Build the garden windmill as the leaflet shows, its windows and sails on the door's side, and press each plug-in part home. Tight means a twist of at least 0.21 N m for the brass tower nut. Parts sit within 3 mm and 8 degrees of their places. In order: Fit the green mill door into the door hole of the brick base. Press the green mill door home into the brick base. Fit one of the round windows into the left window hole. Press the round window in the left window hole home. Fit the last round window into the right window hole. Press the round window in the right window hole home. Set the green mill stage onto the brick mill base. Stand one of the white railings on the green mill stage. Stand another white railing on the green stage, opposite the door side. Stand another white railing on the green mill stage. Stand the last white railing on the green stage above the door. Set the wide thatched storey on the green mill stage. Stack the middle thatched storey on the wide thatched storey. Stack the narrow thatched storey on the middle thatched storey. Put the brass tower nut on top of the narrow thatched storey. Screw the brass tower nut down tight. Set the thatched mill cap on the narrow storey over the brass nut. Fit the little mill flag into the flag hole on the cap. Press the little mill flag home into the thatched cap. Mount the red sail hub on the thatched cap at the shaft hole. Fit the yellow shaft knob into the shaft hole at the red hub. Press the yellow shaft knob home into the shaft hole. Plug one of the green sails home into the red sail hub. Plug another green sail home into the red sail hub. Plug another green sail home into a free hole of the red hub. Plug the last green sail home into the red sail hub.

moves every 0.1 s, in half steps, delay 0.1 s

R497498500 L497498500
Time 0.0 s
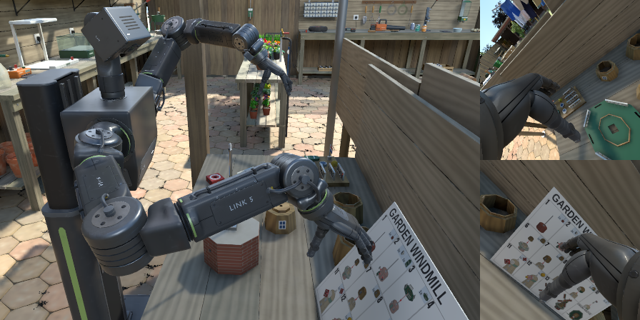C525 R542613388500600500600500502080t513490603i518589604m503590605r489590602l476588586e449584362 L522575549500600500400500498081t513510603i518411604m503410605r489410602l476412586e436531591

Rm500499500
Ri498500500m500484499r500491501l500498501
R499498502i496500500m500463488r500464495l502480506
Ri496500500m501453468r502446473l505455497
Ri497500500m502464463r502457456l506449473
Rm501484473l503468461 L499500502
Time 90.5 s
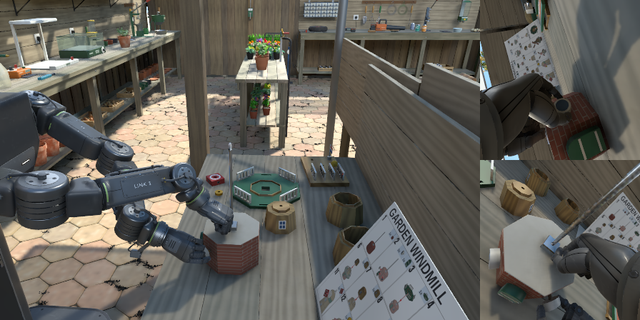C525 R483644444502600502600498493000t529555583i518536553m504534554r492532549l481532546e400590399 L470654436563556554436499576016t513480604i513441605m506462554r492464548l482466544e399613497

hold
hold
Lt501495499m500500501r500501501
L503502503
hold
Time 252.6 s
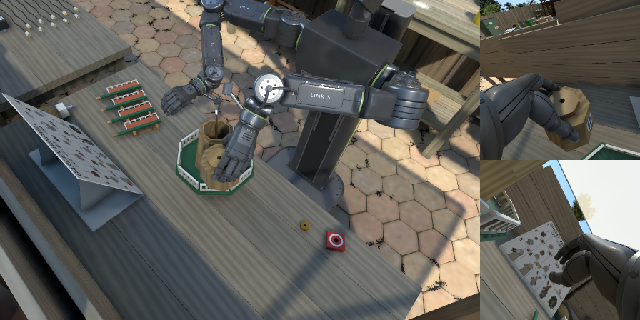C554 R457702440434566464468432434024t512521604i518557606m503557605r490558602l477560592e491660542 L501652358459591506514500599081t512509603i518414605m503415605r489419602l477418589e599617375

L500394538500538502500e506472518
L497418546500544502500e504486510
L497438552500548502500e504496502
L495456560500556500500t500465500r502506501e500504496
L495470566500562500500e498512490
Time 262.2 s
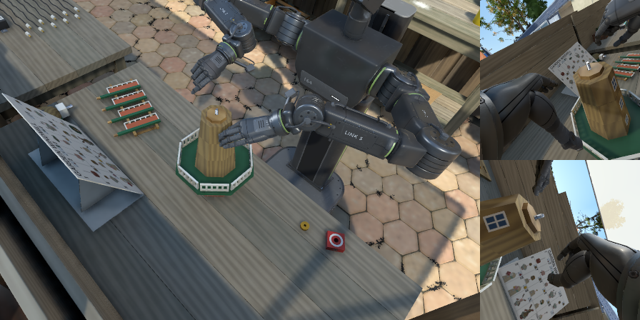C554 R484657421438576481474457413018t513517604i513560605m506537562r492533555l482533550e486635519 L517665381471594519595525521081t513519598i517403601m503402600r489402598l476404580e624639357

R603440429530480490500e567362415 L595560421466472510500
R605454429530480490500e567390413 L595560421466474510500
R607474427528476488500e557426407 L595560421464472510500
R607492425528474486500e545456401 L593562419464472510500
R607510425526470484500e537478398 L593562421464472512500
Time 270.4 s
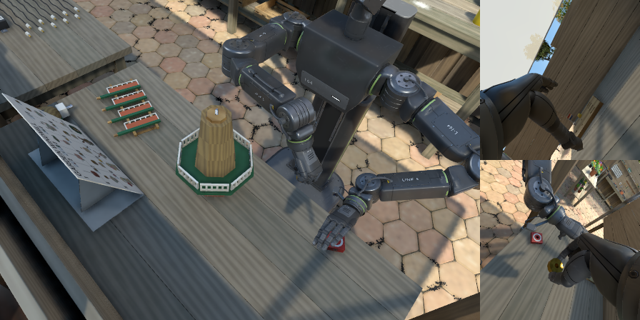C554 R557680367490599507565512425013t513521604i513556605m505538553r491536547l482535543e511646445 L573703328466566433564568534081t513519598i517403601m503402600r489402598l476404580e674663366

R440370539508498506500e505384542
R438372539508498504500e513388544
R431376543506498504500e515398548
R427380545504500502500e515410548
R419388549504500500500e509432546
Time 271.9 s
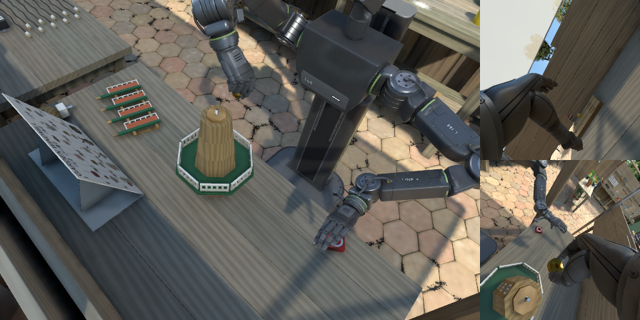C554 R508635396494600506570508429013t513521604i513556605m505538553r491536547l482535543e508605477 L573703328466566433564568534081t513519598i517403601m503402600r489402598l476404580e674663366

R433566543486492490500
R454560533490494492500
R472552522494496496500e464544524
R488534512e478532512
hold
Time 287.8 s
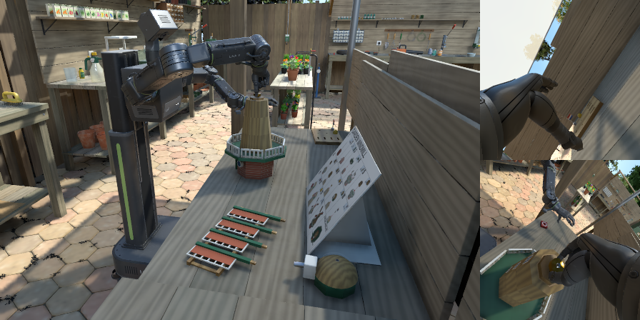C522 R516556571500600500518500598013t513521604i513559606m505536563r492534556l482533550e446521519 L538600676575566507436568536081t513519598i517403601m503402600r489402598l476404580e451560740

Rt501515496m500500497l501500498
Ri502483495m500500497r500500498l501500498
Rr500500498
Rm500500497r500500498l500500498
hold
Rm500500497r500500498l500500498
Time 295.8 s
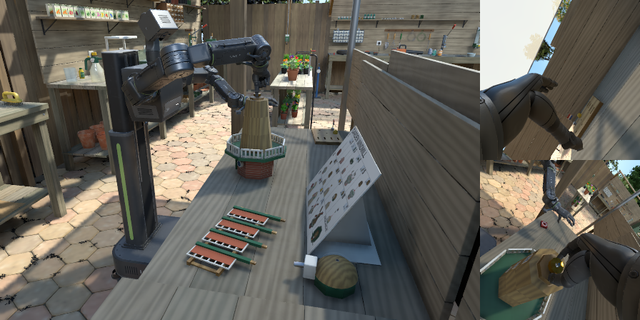C522 R516556571500600500518500598019t511518604i514561606m505537558r492534553l482534548e447521519 L538600676575566507436568536081t513519598i517403601m503402600r489402598l476404580e451560740

Rt488508500i510492500
Rt497510500i503491499
Rt507513499i496487497
Rt513516498i492485495
Rt514510499i492488496
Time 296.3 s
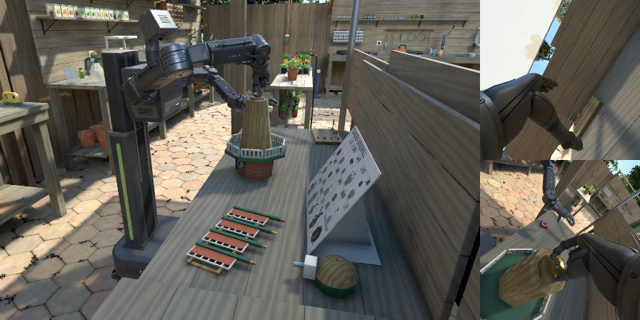C522 R516556571500600500518500598004t498528605i527551605m505537558r492534553l482534548e447521519 L538600676575566507436568536081t513519598i517403601m503402600r489402598l476404580e451560740

hold
Rt514510498
Rt515511497i494488495
Ri493488495
Rt516512496
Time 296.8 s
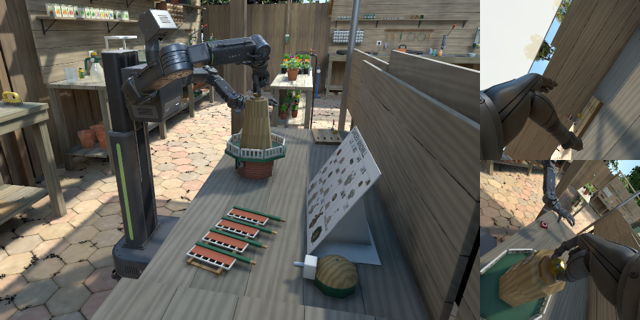C522 R516556571500600500518500598005t499527604i524552606m505537558r492534553l482534548e447521519 L538600676575566507436568536081t513519598i517403601m503402600r489402598l476404580e451560740

Rt517512496i493487495
hold
Rt517514496i495485495
Rt513513497i497486495
Rt513506500i497494498
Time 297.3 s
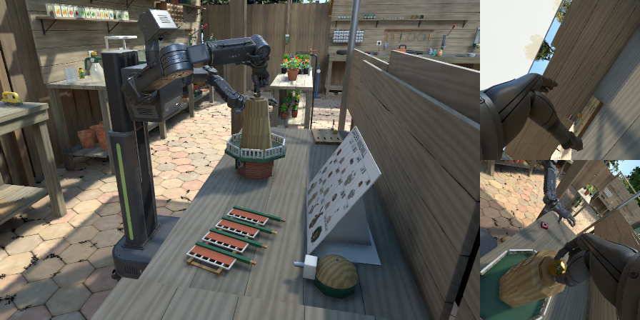C522 R515556572500600500517500599009t500524603i517555606m505537558r492534553l482534548e447521519 L538600676575566507436568536081t513519598i517403601m503402600r489402598l476404580e451560740

Rt511496501i499503499
Rt509493501i498506500
Ri499504500
hold
hold
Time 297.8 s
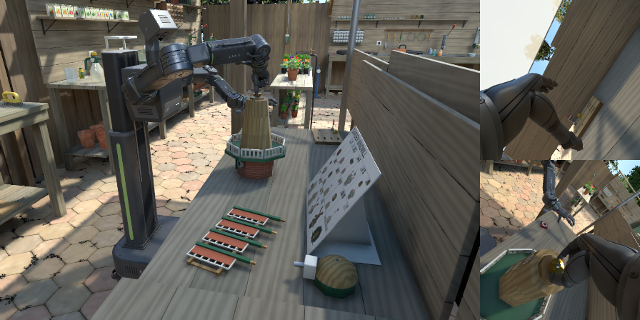C522 R515556571500600500518500598018t512518604i512561606m505537558r492534553l482534548e446521519 L538600676575566507436568536081t513519598i517403601m503402600r489402598l476404580e451560740

hold
hold
Rm500500502r500500501l500500501
Rr500500502
Rt500502500i500497500m500499504l500499502
Rt500505500i500494500
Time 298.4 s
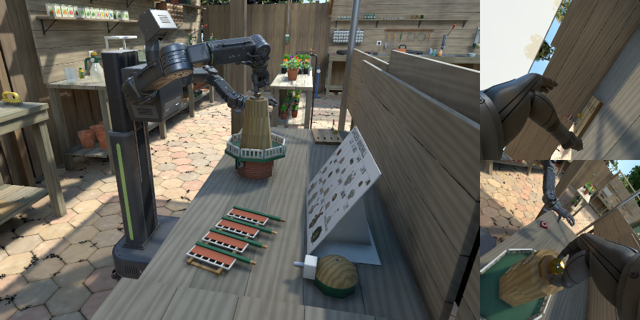C522 R516556571500600500518500598019t512517604i512562606m505537560r492534555l482534549e446521519 L538600676575566507436568536081t513519598i517403601m503402600r489402598l476404580e451560740

Ri500494500
Rt500504500i500498499
Rt500499500i500497499
Rt502515496i503482495m500500499r500500499l500500499
Rt504531487i506467485m500500497r500500497l501500498
Rt506541477i509457474
Rm500500497l501500498
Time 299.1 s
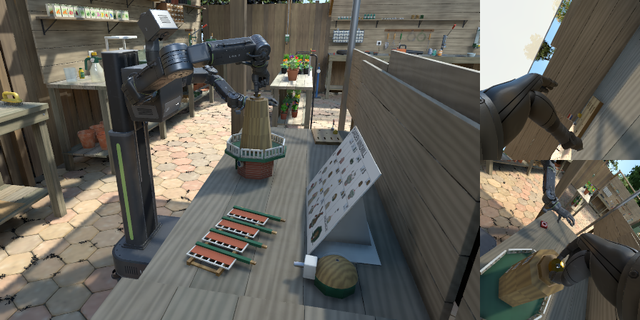C522 R516556571500600500518500598011t513522604i513557605m505536561r492534554l482533549e447521519 L538600676575566507436568536081t513519598i517403601m503402600r489402598l476404580e451560740

Rt506540477m500500497r500500498l501500498
Rr500500498
R497498501m500500497r500500498l500500498
hold
Rm500500497r499500498l500500498
hold
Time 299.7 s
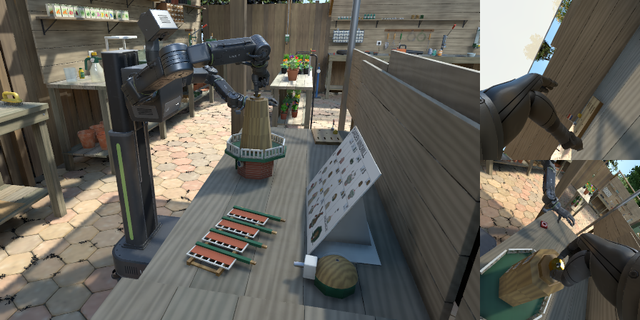C522 R516556571500600500518500598010t513525604i513558605m506536556r492534550l483533546e446521519 L538600676575566507436568536081t513519598i517403601m503402600r489402598l476404580e451560740

Rr500500498l500501498
Rm500501499r500501498
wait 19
R497498501500504500500
R497498501500508500500
R497498501500510500500
R497498501500510500500
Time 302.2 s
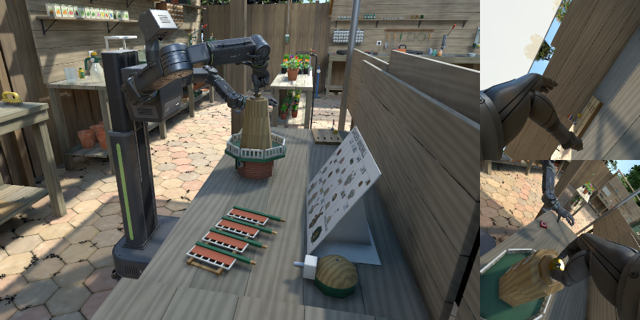C522 R516556571500600500520500598010t512524604i513558605m506537553r492535548l482534544e446521519 L538600676575566507436568536081t513519598i517403601m503402600r489402598l476404580e451560740

R497498501498510499500
R497498501498510499500
R497498501500510500500
R497498501500512500500
R500498500500512500500
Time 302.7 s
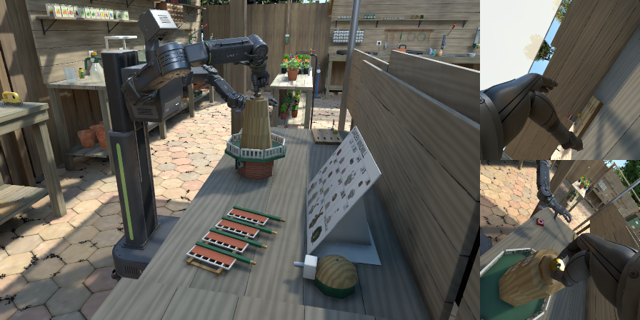C522 R515556571500600500526500596010t511525603i513558605m506537553r492535548l482534544e445520518 L538600676575566507436568536081t513519598i517403601m503402600r489402598l476404580e451560740

R500498500500512500500
R500498500500510500500
R500498500500510500500
R500498500498510499500
R498498499498510499500
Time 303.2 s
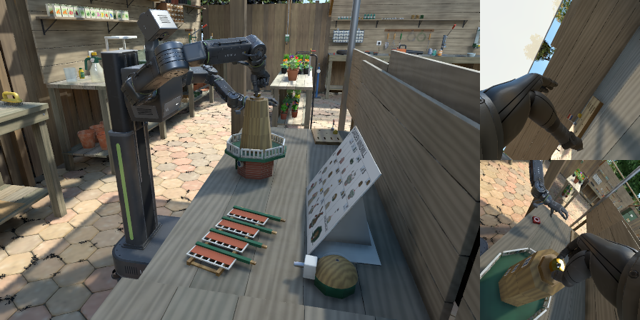C522 R515556571500600500534500594010t509525603i513558605m506537553r492535548l482534544e444520517 L538600676575566507436568536081t513519598i517403601m503402600r489402598l476404580e451560740

R500498500498510499500t511539477m500501499r500501499l500501499
R500498500500512500500
R500498500500512500500
R498498499500512500500
R500498500500510500500
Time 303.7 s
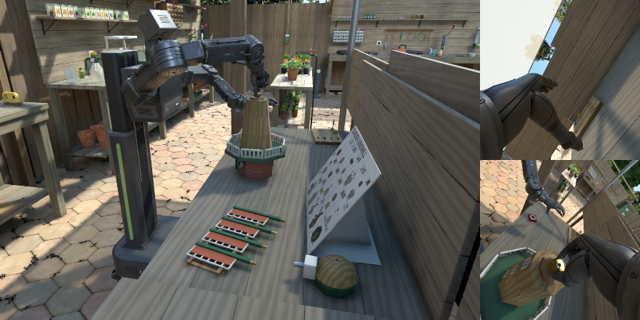C522 R515556571500600500540500592010t509525603i514558605m506538552r492535547l482535543e442519516 L538600676575566507436568536081t513519598i517403601m503402600r489402598l476404580e451560740

R500498500500510500500
R500498500500510500500t514539476i508458474r499501500
R500498500498510499500
hold
R498498499500506500500
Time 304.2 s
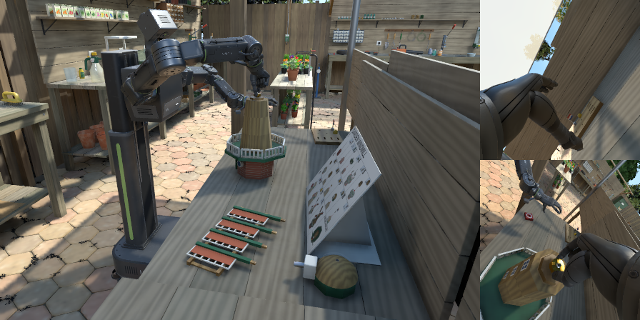C522 R515556571500600500546500589010t508524603i514557605m506538552r491536547l482535543e441518516 L538600676575566507436568536081t513519598i517403601m503402600r489402598l476404580e451560740

R499498497
R499498497500506500500t516540475i508459475
hold
R499498497498506499500
R498500499500500500500
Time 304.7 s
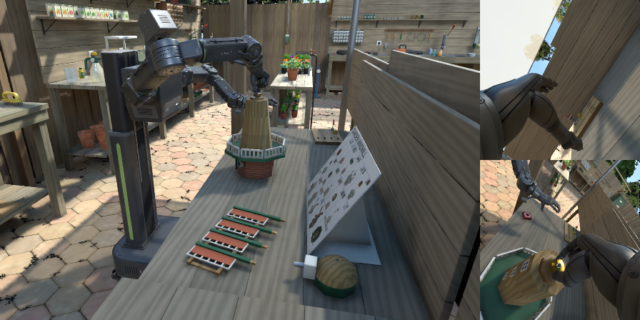C522 R515556571500600500548500588011t508524603i514557605m506538552r491536547l482535543e441518516 L538600676575566507436568536081t513519598i517403601m503402600r489402598l476404580e451560740

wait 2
Rt517540475
hold
Rt516539478i507460477
Rt508519494i501481494
Rt499500500i500501500
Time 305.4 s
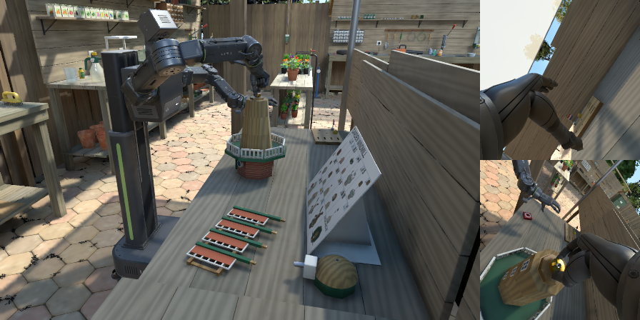C522 R515556571500600500547500588011t508524603i514557605m506538552r491536547l482535543e441518516 L538600676575566507436568536081t513519598i517403601m503402600r489402598l476404580e451560740

Rt500499500
Rt501499500i500502500
Rt501499500i500502500
Rt501497499i500503500
Rt503488500i499510500m500499504r500498502l500500502
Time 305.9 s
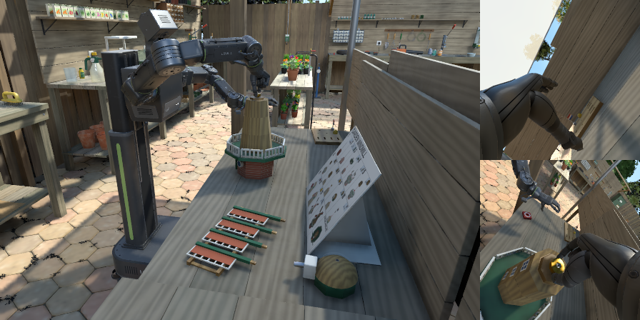C522 R516556571500600500548500588016t507521604i514561605m506538552r491536547l482535543e441518516 L538600676575566507436568536081t513519598i517403601m503402600r489402598l476404580e451560740

Rt504489501i499510500m500499505r501497503l500499503
Rt504492501i499506500m500500505r500500504l501498505
Rt502498501i499500500m500500505r500500503l500499503
Rt501500500i499498500m500500504r500500502
Rt501501500i500498500m500499504r500500502l500500501
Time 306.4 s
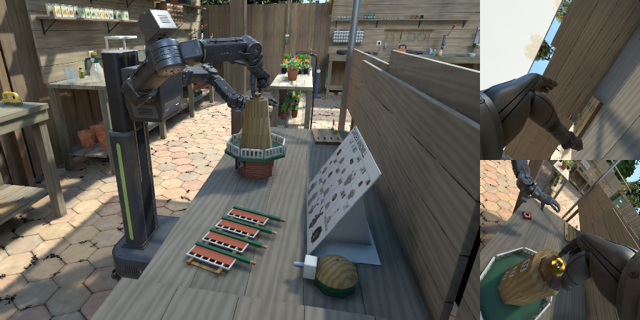C522 R515556571500600500548500588030t512510604i513569605m506537559r491534551l482533547e441518516 L538600676575566507436568536081t513519598i517403601m503402600r489402598l476404580e451560740

Rr500500502l501500501
Rl501500501
Rr500500502l500500501
Rl500500501
Rl500500501
Rr500500501
Rl500500501
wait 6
R496498499500494500500
R496498499500488500500
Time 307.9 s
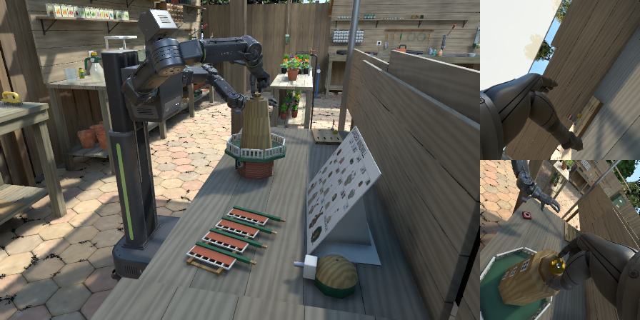C522 R515556571500600500548500588028t512511604i513568605m505536562r492534555l482533550e441518516 L538600676575566507436568536081t513519598i517403601m503402600r489402598l476404580e451560740

R498498499500484500500
R498498499501482498500
R498498499501482498500
R497500501500482500500
R497498501500484500500
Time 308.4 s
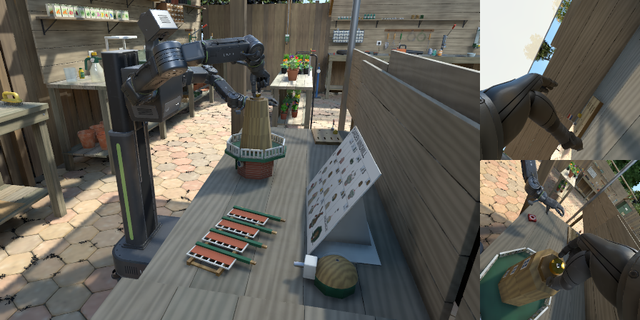C522 R515556571500600500539500592028t512511604i513568605m505536562r492534555l482533550e442520516 L538600676575566507436568536081t513519598i517403601m503402600r489402598l476404580e451560740

R497498501500484500500
R497500501500482500500
R498500499500482500500
R497498498500482500500
R497500498500484500500
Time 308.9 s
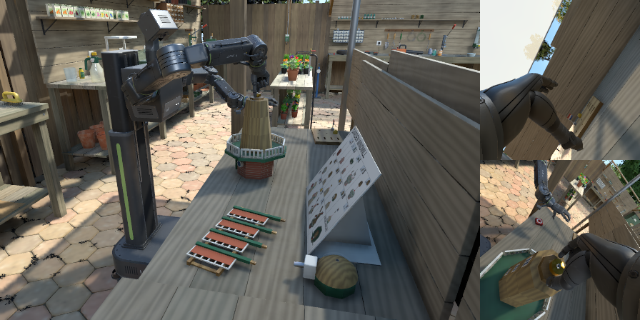C522 R515556571500600500527500596028t512511604i513568605m505536562r492534555l482533550e445522517 L538600676575566507436568536081t513519598i517403601m503402600r489402598l476404580e451560740

hold
R497498501500494500500
R498498499
hold
hold
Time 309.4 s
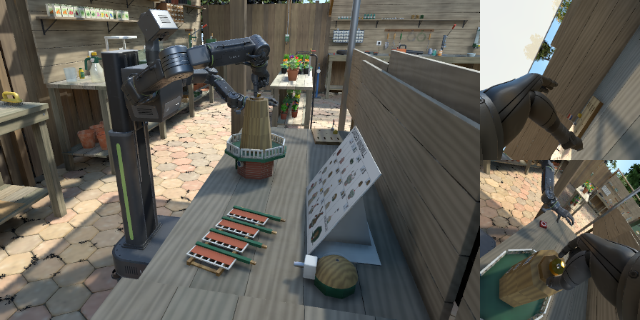C522 R515556571500600500520500598028t512511604i513568605m505536562r492534555l482533550e447523518 L538600676575566507436568536081t513519598i517403601m503402600r489402598l476404580e451560740

hold
R497474498e499486509 L491472485500500507500
R497452498501502498500e497476512 L483442467499498516500
R494440491501506496500 L472410448497498527500
R493446486503510492500 L465392436495498533500
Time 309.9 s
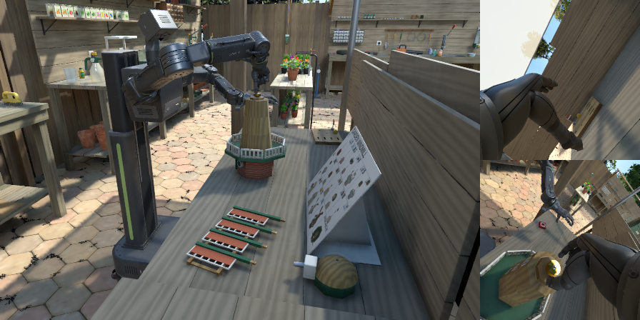C522 R516552571500600500520500598028t512511604i513568605m505536562r492534555l482533550e446521519 L537595673571570507433565535081t513519598i517403601m503402600r489402598l476404580e451559740

R490460475503516488500 L461382429496500536500
R490474465504524483500 L458380425496500538500
R486486448504536476500 L456384421495500540500
R482494436505544470500 L454388417495500544500e573428443
R479500426508552467500e399512431 L450396409495500547500e575406430
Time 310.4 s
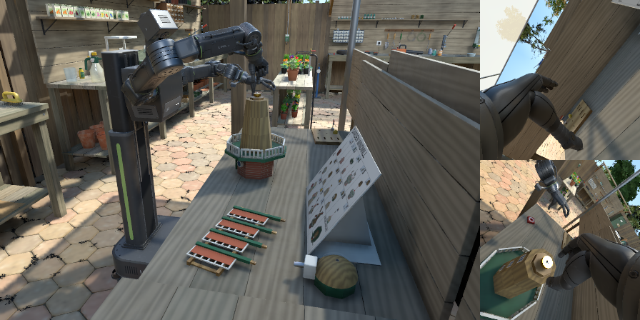C522 R514545564511599501536495593028t512511604i513568605m505536562r492534555l482533550e439518514 L529572658551586505417547532081t513519598i517403601m503402600r489402598l476404580e460551736

R480504422510554463500e396518436 L447404403495500552500e566386419
R480514422508556462500e394524442 L443414398495498554500e552370410
R478528424508554462500 L443424398494498556500e534366405
R480542429507552464500e412554452 L449436407495498552500e516378410
R481556435509550465500e426574456 L458448422494498542500e503402426
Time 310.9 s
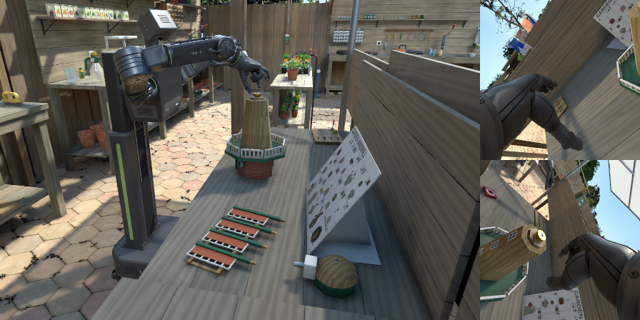C522 R512548548537593497565476572028t512511604i513568605m505536562r492534555l482533550e417523501 L517554637515599502406514530081t513519598i517403601m503402600r489402598l476404580e472528720

R481574437508548467500e437588461 L471468450497498527500e499438451
R483590439508548467500
R484604441506546468500 L493494496
R487614444505544470500
R486620445505544470500
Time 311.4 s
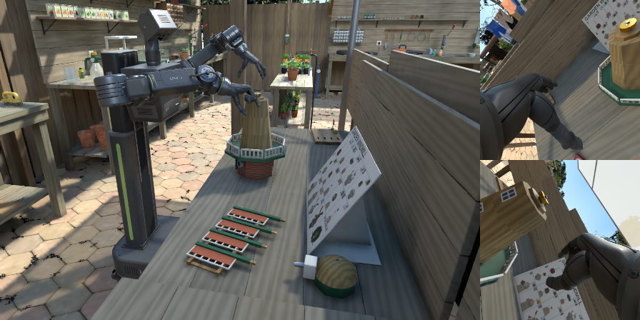C522 R509566534555582486578456544028t512511604i513568605m505536562r492534555l482533550e403540493 L512548629500600501404499529081t513519598i517403601m503402600r489402598l476404580e473515709

R487622444505544470500
R487620444506544468500 L499500502
R487616446506542468500
R488602453504538472500
R490582465504530476500
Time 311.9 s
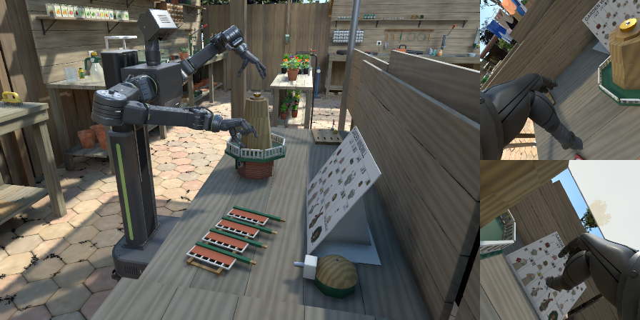C522 R507591521564571471577438517028t512511604i513568605m505536562r492534555l482533550e398553491 L512548629500600501404500529081t513519598i517403601m503402600r489402598l476404580e473515710

R493552478501520484500
hold
hold
hold
hold
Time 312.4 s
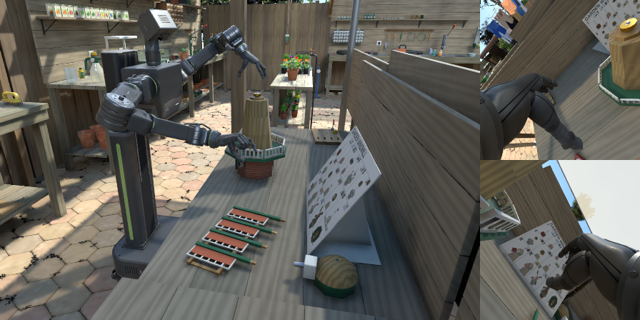C522 R506600517566566464572432508028t512511604i513568605m505536562r492534555l482533550e402556491 L512548629500600501404500529081t513519598i517403601m503402600r489402598l476404580e473515710

hold
hold
L498500503
R499496504 L499500504
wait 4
B502499498
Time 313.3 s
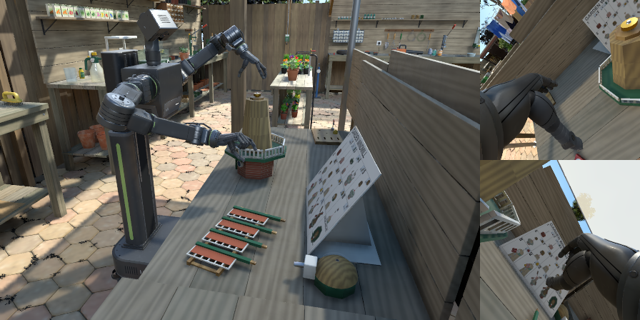C522 R506600517566566464573432508028t512511604i513568605m505536562r492534555l482533550e403556491 L512548629500600501404500529081t513519598i517403601m503402600r489402598l476404580e473515710

B506494492
L499500502 B512488482
B519481472
L500500493500500500500 B526474464
B532468456
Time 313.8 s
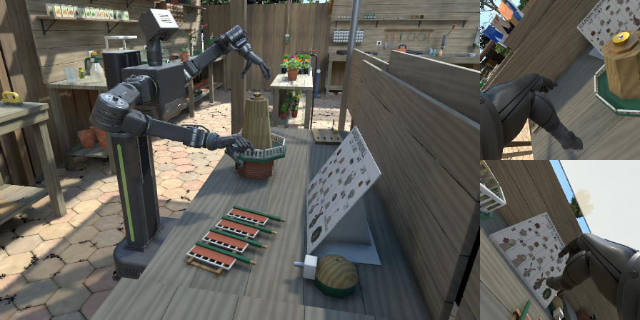C522 R504600504564566460573432504028t512511604i513568605m505536562r492534555l482533550e400556486 L517548616500600500406500535081t513519598i517403601m503402600r489402598l476404580e480515700

B536462448
B540458442
B543454437
B545451432
B547449429
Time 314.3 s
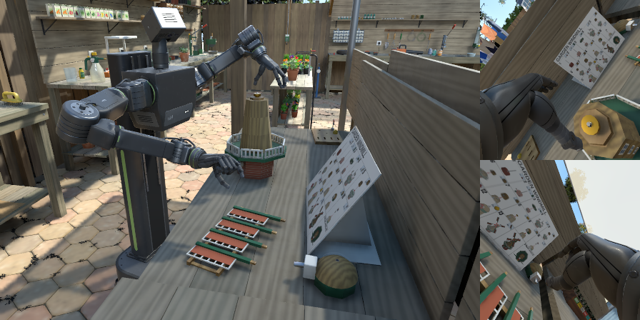C522 R492600457554566448572432489028t512511604i513568605m505536562r492534555l482533550e387556462 L527549564500600500415500553081t513519598i517403601m503402600r489402598l476404580e507515657

B548448428
B549447428
B548448429
B546450432
B544453436
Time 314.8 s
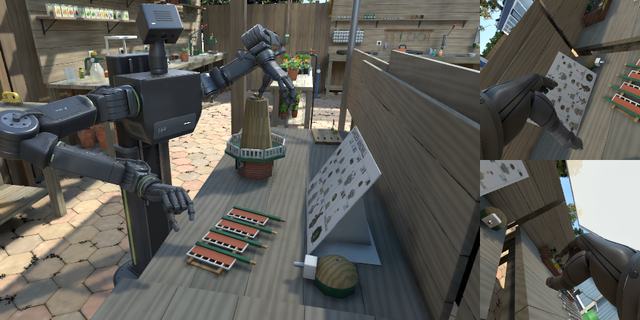C522 R462600403538566435567432470028t512511604i513568605m505536562r492534555l482533550e362556435 L524549496500600500432500573081t513519598i517403601m503402600r489402598l476404580e529515592

B541457440
B536462446
B531467453
B527473462
R501496506 B521479470
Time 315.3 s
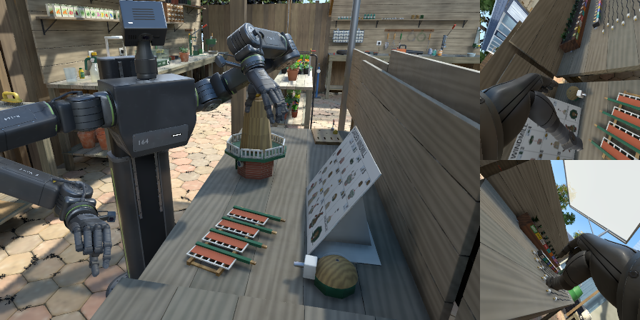C522 R430600368525566429559432457028t512511604i513568605m505536562r492534555l482533550e338556419 L509548447500600500448500586081t513519598i517403601m503402600r489402598l476404580e534515538

B515486479
B508492489
hold
hold
hold
